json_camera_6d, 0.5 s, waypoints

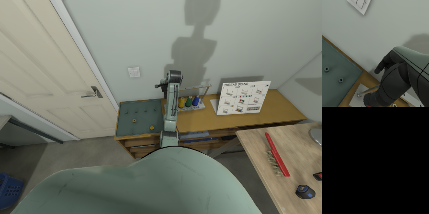R 25 -107 827, -1 63 78, -21 -76 61, 41, tips 19 13 149, 19 94 150, 8 52 89, -13 49 79. Base. Head 24 54. Camera 865, 0 -59 -81
{"arm": {"position": [0.025, -0.107, 0.827], "rotation": [-0.977, 0.162, -0.140, -0.214, -0.760, 0.614], "gripper": 0.041, "thumb": [0.019, 0.013, 0.149], "index": [0.019, 0.094, 0.150], "middle": [0.008, 0.052, 0.089], "ring": [-0.013, 0.049, 0.079]}, "base": [0.000, 0.000, 0.000], "head": [0.420, 0.937]}

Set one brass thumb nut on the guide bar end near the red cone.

{"arm": {"position": [-0.130, -0.001, 0.867], "rotation": [-0.974, 0.176, -0.144, -0.227, -0.774, 0.591], "gripper": 0.033, "thumb": [0.019, 0.020, 0.148], "index": [0.019, 0.092, 0.150], "middle": [0.008, 0.052, 0.090], "ring": [-0.013, 0.049, 0.080]}, "base": [0.000, 0.000, 0.000], "head": [0.420, 0.937]}
